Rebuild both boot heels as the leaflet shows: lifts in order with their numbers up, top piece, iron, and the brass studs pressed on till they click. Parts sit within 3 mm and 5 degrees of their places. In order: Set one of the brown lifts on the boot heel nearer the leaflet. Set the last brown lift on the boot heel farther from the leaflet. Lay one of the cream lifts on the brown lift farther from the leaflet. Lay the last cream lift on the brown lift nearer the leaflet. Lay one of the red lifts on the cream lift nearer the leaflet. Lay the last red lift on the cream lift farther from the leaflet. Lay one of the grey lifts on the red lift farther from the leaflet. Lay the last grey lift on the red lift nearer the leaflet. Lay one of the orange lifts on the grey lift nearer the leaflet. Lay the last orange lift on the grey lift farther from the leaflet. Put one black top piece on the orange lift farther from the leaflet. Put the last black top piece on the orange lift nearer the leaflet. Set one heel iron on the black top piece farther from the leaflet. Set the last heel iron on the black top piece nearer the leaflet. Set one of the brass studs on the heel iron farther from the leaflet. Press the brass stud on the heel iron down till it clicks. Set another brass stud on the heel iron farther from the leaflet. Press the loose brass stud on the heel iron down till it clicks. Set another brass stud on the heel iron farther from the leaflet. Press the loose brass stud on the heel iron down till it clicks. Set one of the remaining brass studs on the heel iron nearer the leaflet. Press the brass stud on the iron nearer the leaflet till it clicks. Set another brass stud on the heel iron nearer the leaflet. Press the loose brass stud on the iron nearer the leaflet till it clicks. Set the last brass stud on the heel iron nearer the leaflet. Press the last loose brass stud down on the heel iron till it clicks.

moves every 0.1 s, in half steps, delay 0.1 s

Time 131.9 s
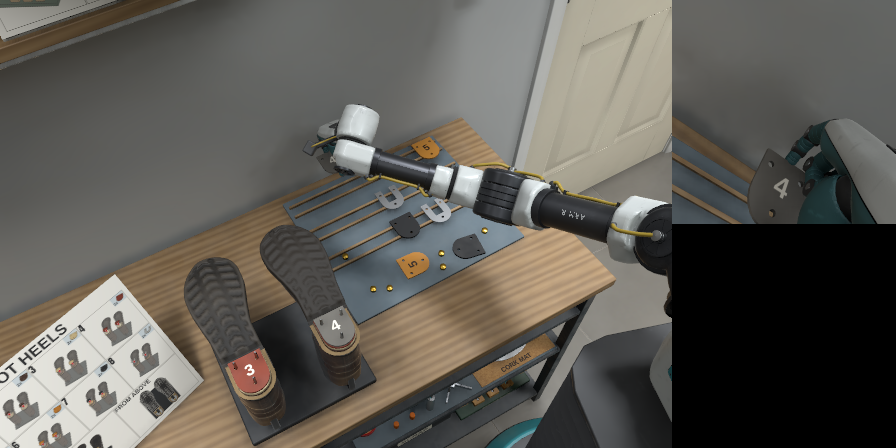C554 R479765486499600500452500588042t514508622i515585621m506545563r490543556l478542551e562728425

R502472483
R497450464
R493428442
R488416424
R487414410
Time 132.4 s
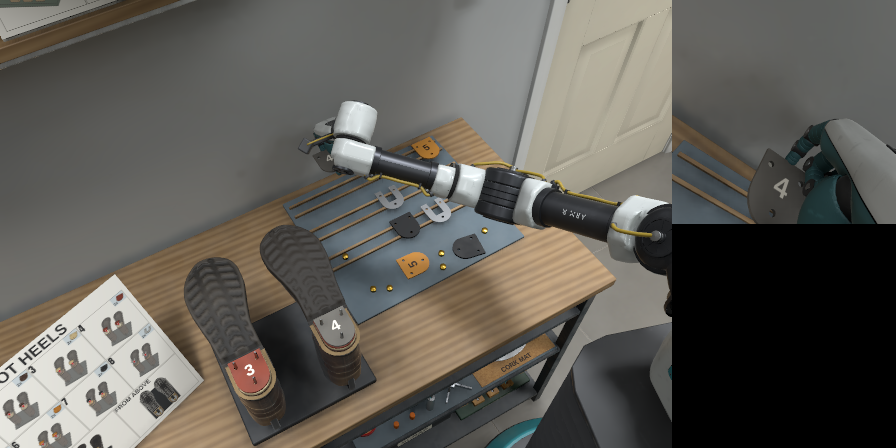C554 R478755478499600500452499588042t514508622i515585621m506545563r490543556l478542551e563728425

R483416403
R482422399
R480428394
R481436389
R481440387498500499500
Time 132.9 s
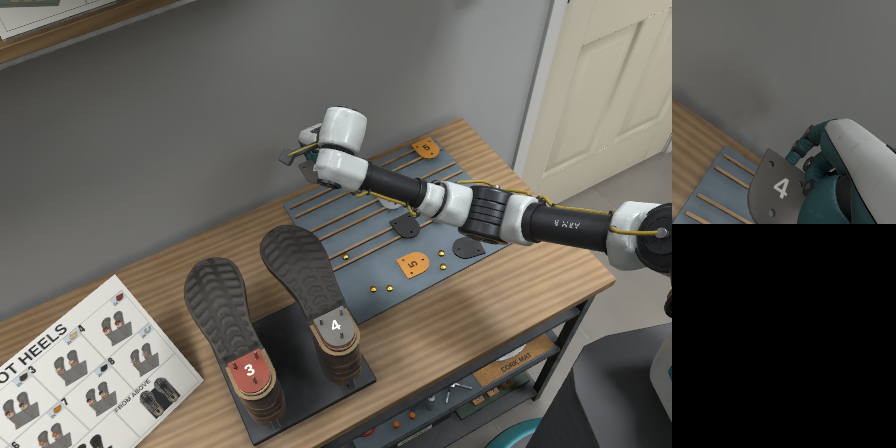C554 R473736452499600500452499588042t514508622i515585621m506545563r490543556l478542551e554729416

R480448385
R480454383
R481462381
R481466381
R483472378
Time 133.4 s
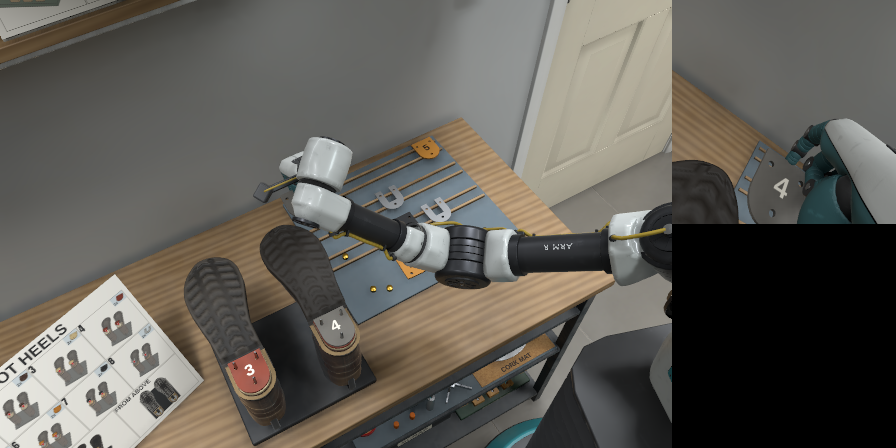C554 R467724422499600499452500588042t514508622i515585621m506545563r490543556l478542551e540728393

R483476378
R484480376
R486484375
R488492375498500501500
R490498374
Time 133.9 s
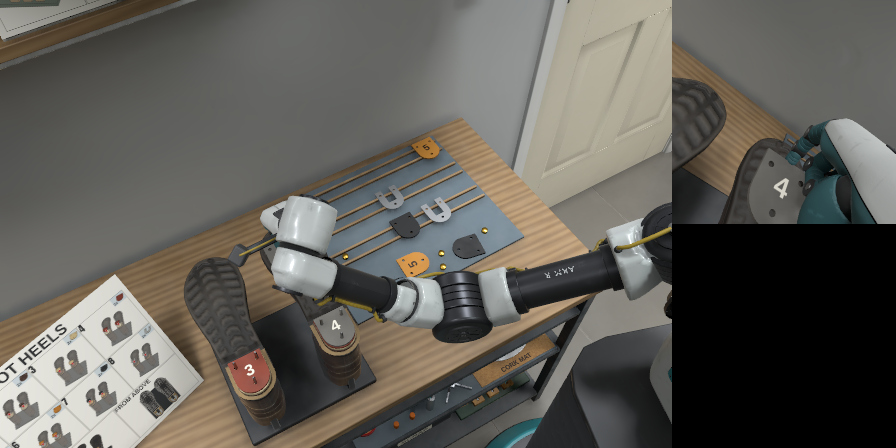C554 R462720390499600499452500588042t514508622i515585621m506545563r490543556l478542551e535724367

R492504374
R497508377
R504516381
R510522390
R514524413498500501500
